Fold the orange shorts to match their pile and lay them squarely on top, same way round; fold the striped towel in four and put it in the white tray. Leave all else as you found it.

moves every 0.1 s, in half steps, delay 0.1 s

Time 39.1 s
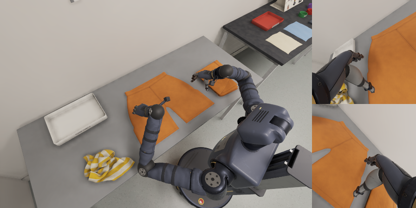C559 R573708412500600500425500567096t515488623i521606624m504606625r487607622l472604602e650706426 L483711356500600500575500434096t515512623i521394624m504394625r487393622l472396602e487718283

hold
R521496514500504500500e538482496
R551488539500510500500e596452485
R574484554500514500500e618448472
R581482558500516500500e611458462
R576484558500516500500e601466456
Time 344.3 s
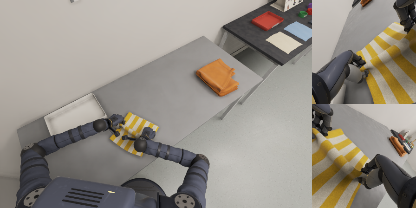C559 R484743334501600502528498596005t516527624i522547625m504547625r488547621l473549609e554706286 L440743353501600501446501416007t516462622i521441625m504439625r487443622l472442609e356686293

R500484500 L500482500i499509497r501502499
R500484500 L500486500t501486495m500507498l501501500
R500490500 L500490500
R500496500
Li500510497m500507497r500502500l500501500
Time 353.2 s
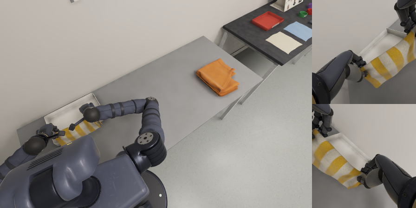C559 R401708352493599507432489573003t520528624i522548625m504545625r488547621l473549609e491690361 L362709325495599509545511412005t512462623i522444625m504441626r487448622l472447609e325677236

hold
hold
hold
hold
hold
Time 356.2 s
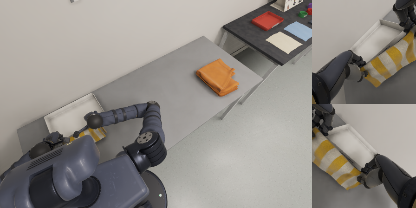C559 R405719344500600499431501572003t520528624i522547625m504545625r488547621l473549609e493694358 L367719317500600499545499411005t512462624i522444625m504441626r487448622l472447609e326681233

R478500531497500499500 L478500531499500498500
R475500535497500499500e488486508 L475500535497500499500e498490519
R475500535 L475500535497500499500
R476500532499500498500 L477502534497500499500
R480502530496500497500 L480502530499500498500i499510497
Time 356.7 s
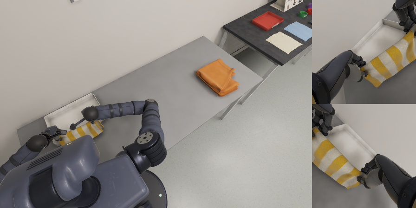C559 R399719353502600498431503572003t520528624i522547625m504545625r488547621l473549609e490692359 L360719326502600497545496411005t512462624i522444625m504441626r487448622l472447609e326680238

R481502530 L479500529499500498500
R480502528497500499500 L480500528499500498500
R481502525 L482502527497500499500t505481493m501510496r500502500l500501500
R484502526499500498500 L483504524497500499500
R484502526499500498500 L485504523499500498500
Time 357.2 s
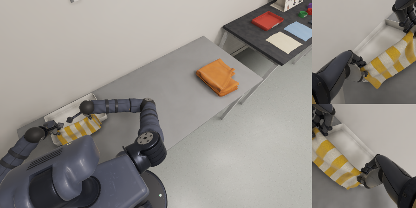C559 R394720361504600495431506572003t520528624i522547625m504545625r488547621l473549609e486690360 L355720333503600495545494411005t512463624i522445625m504441626r487449622l472447609e327679243

R484502522497500499500 L485502523499500498500
R485502519 L486502521i499510496
R488502520 L487502518
R488502517500500500500 L488502517499500498500
R491502513 L489500514
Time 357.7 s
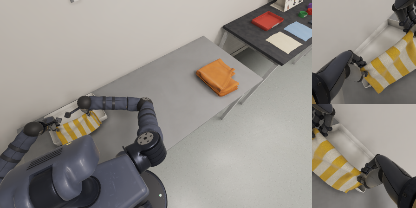C559 R390721367505600494431508572003t520528624i522547625m504545625r488547621l473549609e483689360 L351721339505600493545492411005t512463624i522445625m504442626r487449622l472448609e328679246

R495500507 L493500508
R499500503
hold
hold
hold
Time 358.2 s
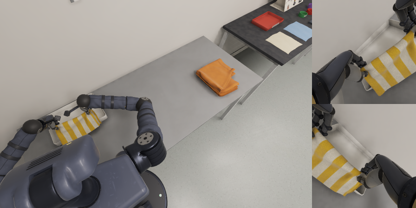C559 R389721368505600494431508572003t520528624i522547625m504545625r488547621l473549609e482689360 L350721341505600493545492411005t512463624i522445625m504442626r487449622l472448609e328679247

R500500500497500499500
hold
R500498500500500500500
hold
hold
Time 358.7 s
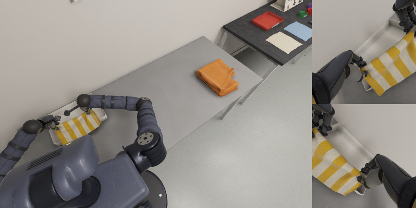C559 R389721368505600493431508572003t520528624i522547625m504545625r488547621l473549609e482689360 L350721341505600493545492411005t512463624i522445625m504442626r487449622l472448609e328679247

hold
R496504504 L497502504498500501500
R493508508497500499500 L493506508
R491510513 L491510513497498499500
R490510516499500498500 L489512514
R488512517499500498500 L488512517497500499500
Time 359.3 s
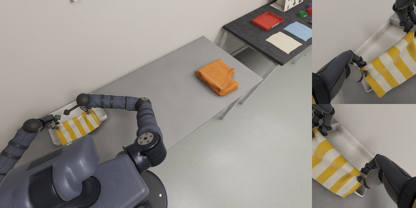C559 R387723370506600492431510572003t520528624i522547625m504545625r488547621l473549609e481689360 L348723343506599492545490411005t512463624i522445625m504442626r487449622l472448609e329680249

R487514518497498499500 L487514518e503496514
R487514518497500499500 L488516520499500498500
R486516521496500497500 L486516521496500497500
R486516521 L484516522
R486518521497500499500e485492501 L484516522497500499500
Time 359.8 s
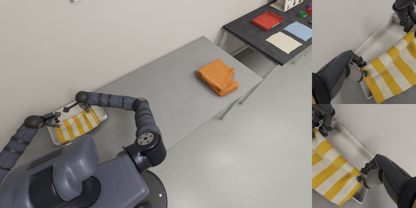C559 R384727376508599489431513571003t520528624i522547625m504545625r488547621l473549609e476689359 L345727348507599489545487412005t512463624i522445625m504442626r487450622l472448609e331680254

R486518521496500497500 L486518521496498497500
R485518523496500497500 L487518522
R484520522496500497500 L484518522497500499500
R486520521 L486520521496500497500
R486518521497500499500 L486520521496500497500
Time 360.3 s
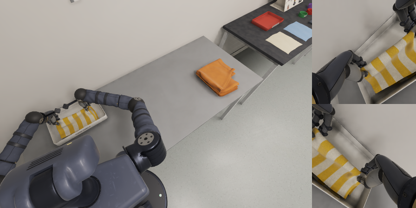C559 R379732381510598486432517571003t520528624i522547625m504545625r488547621l473549609e471687358 L341732354509599486545483412005t512463624i522445625m504442626r487450622l472448609e334681260

R486518521496500497500 L486520521496500497500
R488520520496500497500 L485518519
R487520518496500497500 L488518520497500499500
R487518518 L488518517496500497500
R488516517497500499500 L489518514
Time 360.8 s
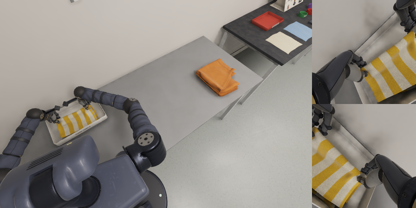C559 R375738387512598483432521570003t520528624i522547625m504545625r488547621l473549609e464686356 L337738360512598482544478413005t512463624i522446625m504442626r487450622l472448609e338681266

R492516515496500497500 L489516514499500498500
R493514513 L491514513497500499500
R492514511499500498500 L493512513497500499500
R494512510 L494510510
L496506506
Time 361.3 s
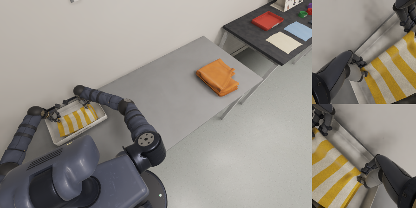C559 R373742390514597480432524570003t520528624i522547625m504545625r488547621l473549609e458685354 L335742363513597480544476413005t512463624i522446625m504442626r487450622l472448609e342681271

L498502501500500500500
hold
R500500500
hold
hold
R499502503 L499502503
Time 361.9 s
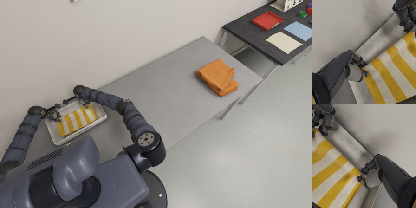C559 R373742391514597481432524570003t520528624i522547625m504545625r488547621l473549609e458685354 L334742363513597480544476413005t512463624i522446625m504442626r487450622l472448609e342681272

R498504505497500499500 L496504504499500498500
R495506507 L495506507
R493508508 L496508509499500498500
R495510507499500498500 L495510507
R497510508 L495510507499500498500
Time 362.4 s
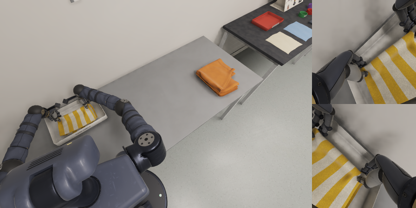C559 R372744392515597479433525569003t520528624i522547625m504545625r488547621l473549609e454683352 L333744365515597479544475414004t512463624i522446625m504442626r487450622l472448609e344681274

R495510507 L496510509
R495510507 L495510507
R496508506 L496510506
R496506504 L497508504
hold
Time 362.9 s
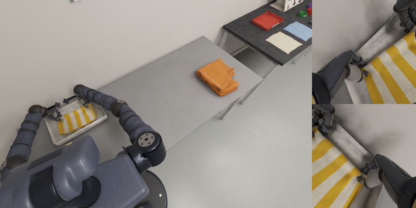C559 R371747394515597479433526569003t520528624i522547625m504545625r488547621l473549609e450682350 L332747367515597479543474414005t512463624i522446625m504442626r487450622l472448609e347681278

L498502501
hold
hold
Li498509497m500509497
Rt496515495i499497498m500503499r499505501l499505501 Lt504487495i498504498m500504497r500496500l499496500
Rt495505499i500510501m500511500r499514501l498514501 Lt503501499i499494500m500496499r500489500l499492500
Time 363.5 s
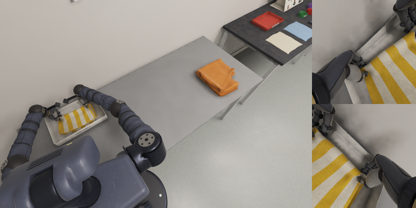C559 R371747395515597479433525569003t520528624i522547625m504545625r488547621l473550609e450682350 L332747367515597479543474414005t512463624i521446625m504442626r487450622l472448609e347681278

Rt495498500i500518501m500521501r499518500l499521500 Lt503510500i500487500m500490499r500485500l500485500
Rt495496501i499518500m500518501r501513500l500513500 Lt503512501i500487501m500490500r501490499l501486500
Rt497494500i499514499m500514500r501509500l501506499 Lt502512501i500490500m500493500r500491500l501491500
Rt499497500i499505500m500505500l501503499 Lt501508501i500497500m500498500r500495500l500495500
Rt500499500 Lt500502500i500501500l500498500
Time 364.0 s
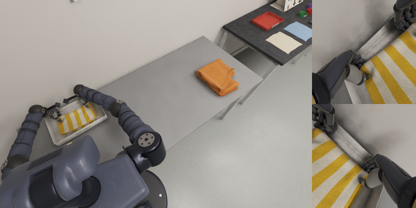C559 R371747395515597479433526569029t514525624i521570625m504569625r488568622l472569610e450682350 L332747367515597479543474414032t516477624i521430625m504431625r487432622l472430609e347681278

Ri500499500 Lt500498500
hold
hold
hold
R500500500 Lt499499500
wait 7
R499496503 L499496503
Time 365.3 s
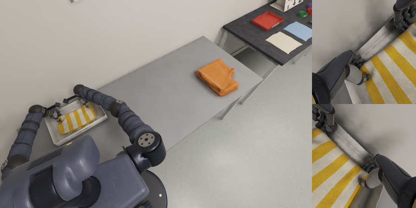C559 R371747395515597479433526569029t515525624i521569625m504569625r488568622l472571609e450682350 L332747367515597479543474414028t515475625i521432626m504431625r487431622l472429609e347681278

R496492504498500501500 L498492505
R495488507 L497488508
R495486507 L496486509
R495484507 L495484507
R495484507 L495484507501500502500
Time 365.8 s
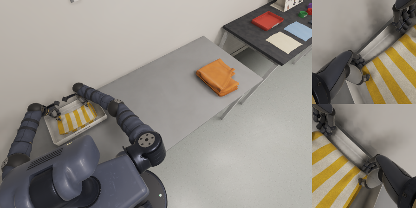C559 R369744396515596478433526569029t515525624i521569625m504568625r488568622l472571609e447679350 L331744369515597479543474414028t515475625i521432626m504432625r487431622l472429609e348679280

R496482506503500501500 L496482506
R496480506 L496480506501500502500
R498478505503500501500 L497478504504500503500
R498476501504500503500 L500476500504500504500
R502476499504500504500 L500476496504500504500
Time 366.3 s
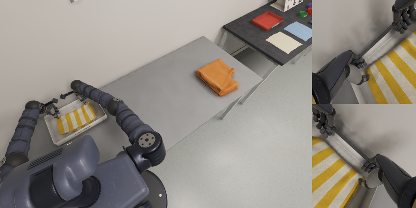C559 R368738398513597481432523570029t515525624i521569625m504568625r488568622l472571609e448678351 L330738370513598482544478413028t515475625i521432626m504432625r487431622l472429609e347677279

R503476496504500504500 L503474496506500504500e478492482
R504474496506500504500 L503474496506500504500
R504474494506500504500 L504474496506500504500
R504478494504500504500 L504478494504500504500
R504478494504500504500 L504478494504500504500
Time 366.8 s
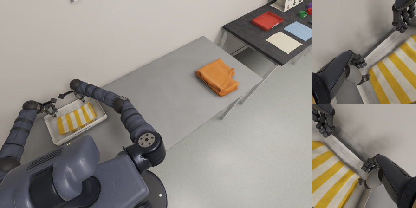C559 R369731397509599486431516571029t515525624i521569625m504568625r488568622l472571609e455680355 L330731369508599487545485412028t515475625i521432626m504432625r487431622l472429609e341676274

R505478493506500504500e525498514 L505478493506500504500
R507480492507500505500 L506480490506500504500
R508480489507500505500 L508482489506500504500
R509482487504500504500 L509482487506500504500
R509482487504500504500 L511482486506500504500
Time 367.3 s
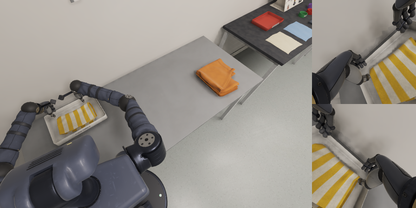C559 R370726394505600492431509572029t515525624i521569625m504568625r488568622l472571609e462681358 L332726367505600493545491411028t515475625i521432626m504432625r487431622l472429609e337676268

R511484486504500504500 L509484487504500504500
R511486486505500502500 L511486486504500503500
R511488486505500502500 L511488486505500502500
R511488486504500504500 L509488487505500502500
R509490487 L509490487504500503500
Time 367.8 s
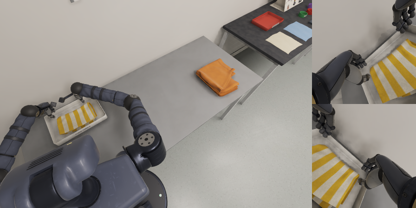C559 R373722391501600497431503572029t515525624i521569625m504568625r488568622l472571609e469683360 L334722363502600498546497411028t515475625i521432626m504432625r487431622l472429609e334677262

R507492487504500503500 L510492488504500503500
R506494490 L508494489504500503500
R504496494
L501498497
hold
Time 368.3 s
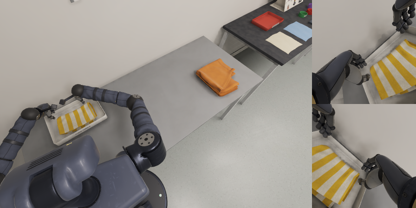C559 R374721389500600499431501572029t515525624i521569625m504568625r488568622l472571609e471683360 L336721361500600500546500411028t515475625i521432626m504432625r487431622l472429609e333677260

hold
R501506502499500498500 L499498498
R501512502496502496500 L499498494
R501516502493504495500 L498498492
R501518502493504495500 L498498492
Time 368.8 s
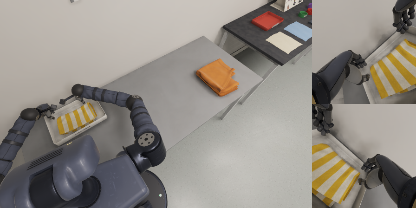C559 R375723389503600496432505573029t515525624i521569625m504568625r488568622l472571609e469683360 L336721360500600500546500411028t515475625i521432626m504432625r487431622l472429609e332677259

R501522502492504493500 L499498489
R502526504491506491500 L499498489
R500526504491506491500 L499498489
R499526503491506491500 L498498487
R499526503492506493500 L497496486
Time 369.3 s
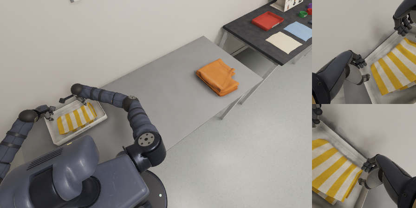C559 R375731390511598486437518576029t515525624i521569625m504568625r488568622l472571609e464683358 L335720357500600500546500411028t515475625i521432626m504432625r487431622l472429609e331677256

R501528502495504494500 L498496487
R500528500 L498498487
R498528501 L498498487
R499528503500500500500 L498496487
R499528503 L498496487
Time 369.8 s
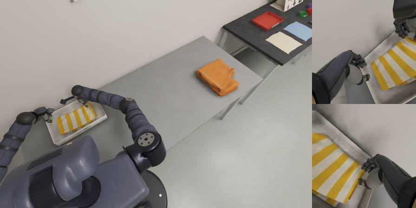C559 R375738390513598484439520576029t515525624i521569625m504568625r488568622l472571609e461685356 L335719354500600500546500411028t515475625i521432626m504432625r487431622l472429609e329677253

R499526503 L498496487
R499522503 L498496487
R496520504 L497496490e494490492
R495518507 L498498492
R495516507 L499498494
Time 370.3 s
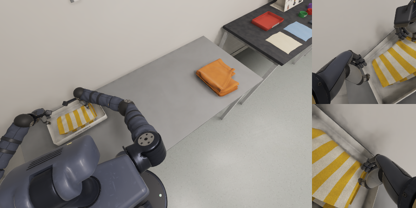C559 R374744391513598484438520576029t515525624i521569625m504568625r488568622l472571609e459686354 L334718351500600500546500411028t515475625i521432626m504432625r487431622l472429609e328676250

R496512506 L501500493
R497506504
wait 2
L500500500
hold
R500502500
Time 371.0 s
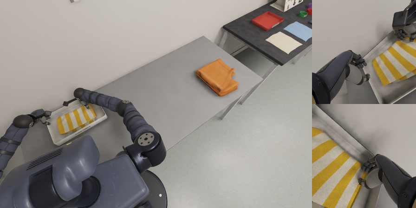C559 R373746392513598484438520576029t515525624i521568625m504568625r488568622l472571609e458686353 L334718350500600500546500411028t515475625i521432626m504432625r487431622l472429609e328676249

R502504499
R502504499
hold
R500502500
R500504500
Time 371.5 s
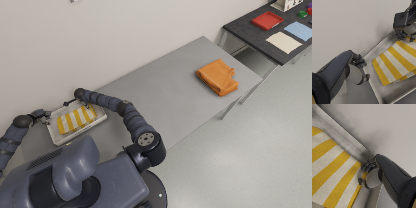C559 R373746392513598484438520576029t515525624i521568625m504568625r488568622l472571609e458687353 L334718350500600500546500411028t515475625i521432626m504432625r487431622l472429609e328676249

Ri501500501
R502502499
R502502499
R502504499
R500504500
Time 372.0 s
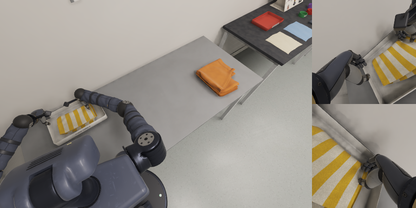C559 R374747392513598484438520576028t515525624i522568626m504568625r488568622l472571609e458687353 L334718350500600500546500411028t515475625i521432626m504432625r487431622l472429609e328676249

hold
Ri499500500
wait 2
R500490500i500501500
R502480499
R502472499i500501499
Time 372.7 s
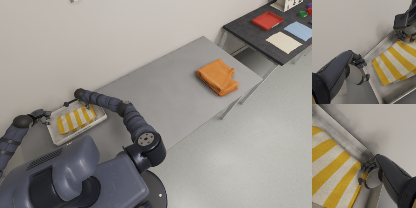C559 R373746392513598484438520576028t515525624i521568626m504568625r488568622l472571609e458686353 L334718350500600500546500411028t515475625i521432626m504432625r487431622l472429609e328676249

R500466500
R504460498504500503500
R508458494507498505500
R516460492508496507500i500499501
R520458490508496507500
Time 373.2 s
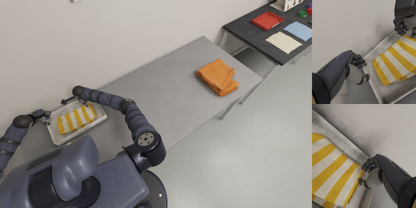C559 R375736391510599488437516576029t515525624i521569625m504568625r488569622l472571609e464686357 L334718350500600500546500411028t515475625i521432626m504432625r487431622l472429609e328676249

R523460488505496506500
R521460487505496506500
R522464487507496505500
R522466487507496505500
R522470487504496504500
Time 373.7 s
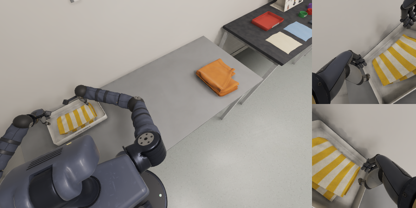C559 R381724388504600496433505574028t515525624i521568626m504568625r488569622l472571609e475686360 L334718350500600500546500411028t515475625i521432626m504432625r487431622l472429609e328676249

R522472487504496504500e532494511
R519476488504496504500e530494510
R515482490e523496506
R510490493501498502500
hold
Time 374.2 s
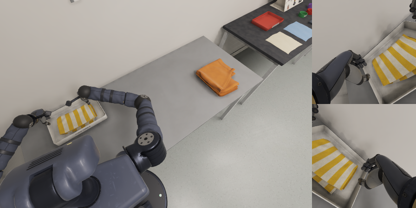C559 R386719385500600500431500573028t515525624i521568626m504568625r488569622l472571609e482685362 L334718350500600500546500411028t515475625i521432626m504432625r487431622l472429609e328676249

hold
hold
R504498496t500492500i500508500m500508500r500508500l500508500 L504498494t500508500i500492500m500492500r500492500l500492500
R511496490501500502500t500484500i500517500m500516500r500512500l500516500 L508496485501502502500t500516500i500483500m500484500r500484500l500483500
R518494487t500477500i500523500m500518501r500519500l500521498 L511494481t500523500i500477500m500479500r500483501l500479498
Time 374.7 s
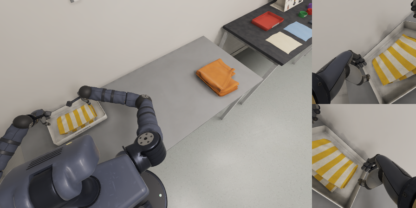C559 R387718384499600500431499573051t515514625i521580626m504580625r488578622l472584610e483686362 L335718348499600501545501411051t515485625i521420626m504420626r487420622l472416610e327676248

R520492486503500501500t500475500i500525500m500522501r500525500l500521495 L512492478503500501500t500526500i500475500m500475500r500479500l500479495
R521492485503500501500t501479499i500519499m500523500r500526499l500516493 L512492478t501522499i500481499m500477500r500480499l500485494
R522494482501500502500t501487498i500511498m500517499r500517499l500510495 L512494476503500501500t500514498l500489495
R524494481501500502500i500505498 L513492473503500501500i500495498r500491499
R526492480504500503500l500501500 L517492471503500501500i500497499r500495500
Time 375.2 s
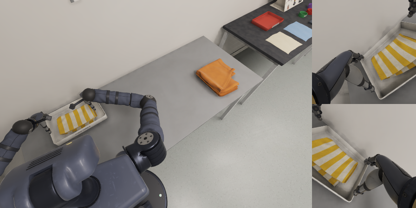C559 R392716380498600502431497573096t515489623i521603625m504606626r487607622l472604602e490687362 L338716342499600503545503411096t515512623i521397625m504394626r487397621l472397603e326676242

R525490478l500501500 L517490471504500503500
R527490478501500502500 L517490471
R528490479501500502500 L516490470503500501500
R528490479504500503500 L516492470503500501500
R529490477 L516492470503500501500
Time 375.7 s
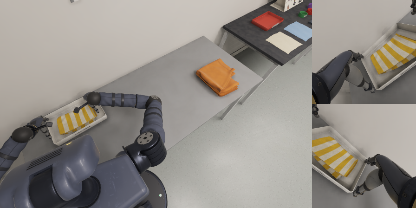C559 R400714374495600505431493572096t515488623i521601626m504606625r487607622l472605602e497688362 L342714334497600506545507411096t515512623i521394624m504393626r487393622l472397603e324676234

R529490477503500501500 L518490469503502501500
R528490479504500503500 L518490469504500503500
R528492479 L517492471e495492476
R528492479501500502500 L515492472501500502500e495488480
R526492480501500502500e525492501 L515492472503502501500
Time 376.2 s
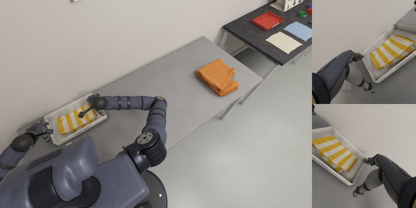C559 R407711368493599507432490572096t515488623i521601626m504606625r487607622l472605602e505688361 L347711326495599509545510411096t515512623i521394624m504393626r487393622l472397603e323674228

R523492479501500502500 L516492474503502501500
R522492482503500501500 L514492475503500501500
R521494483503500501500 L513492478
R520494486501500502500 L510494479501500502500
R516494487501500502500 L509496482
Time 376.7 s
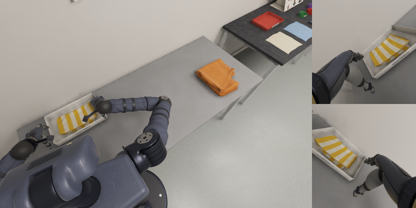C559 R413709363491599509432487572096t515488623i521601626m504606625r487607622l472605602e510687360 L350709320494599512544513411096t515512623i521394624m504393626r487393622l472397603e323673223

R515494490 L508496485
R508498494 L504496491502500499500
hold
hold
hold
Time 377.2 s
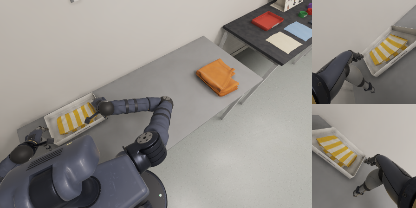C559 R415709362491599510432487572096t515488623i521601626m504606625r487607622l472605602e512687360 L351708318494599512544514411096t515512623i521394624m504393626r487393622l472397603e323673221

hold
L502500499
hold
hold
hold
hold
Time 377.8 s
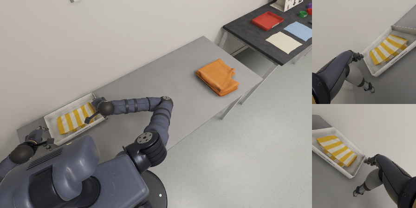C559 R415709362491599510432487572096t515488623i521601626m504606625r487607622l472605602e512687360 L351708318494599512544514411096t515512623i521394624m504393626r487393622l472397603e323673221

hold
hold
hold
hold
hold
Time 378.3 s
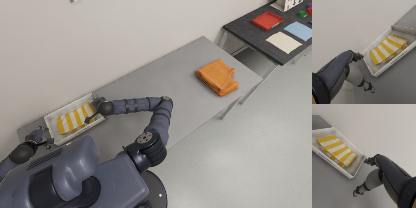C559 R415709362491599510432487572096t515488623i521601626m504606625r487607622l472605602e512687360 L352708318494599512544514411096t515512623i521394624m504393626r487393622l472397603e323673221

done
